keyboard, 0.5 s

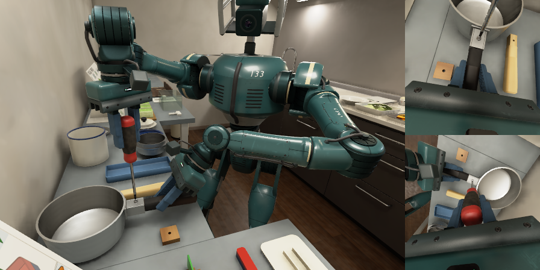R -150 197 417, 0 100 1, -60 1 -80, 29. L -91 372 434, -64 74 -22, -33 -1 94, 27. Base. Camera 1280, 1 40 92, 100 -3 0

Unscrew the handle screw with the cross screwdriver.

R> a1 f12 s1 q33 x28 L> x27
